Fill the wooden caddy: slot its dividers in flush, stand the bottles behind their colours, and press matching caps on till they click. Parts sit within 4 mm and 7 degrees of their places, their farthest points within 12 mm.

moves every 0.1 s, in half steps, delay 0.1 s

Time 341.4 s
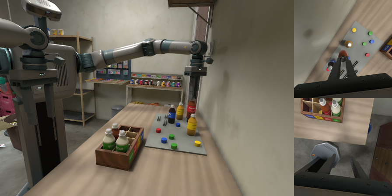C514 R412556371500600500478500402060e361486303 L565545446501600500416500446019e503475506

L402426431
L391448422
L386466417e486460473
L381474414e486462467
L381480414e486464460
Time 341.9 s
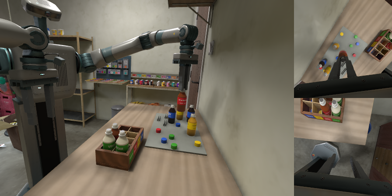C514 R412556371500600500478500402060e361486303 L547535433501600500416501446019e500467505

L379482415e487468456
L381482414e485470450
L381482414e485472442
L381482414e481470437
L381482416e480470433
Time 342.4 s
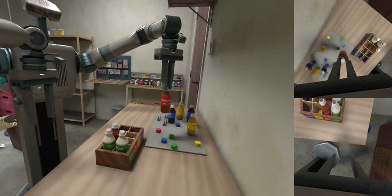C514 R412557371500600500478500402060e362486303 L521531413501600500416501446019e496458495

L381482416e476472428
L381482416e475474422
L381482416e472474419
L383484416e469476415
L389498420e469484417
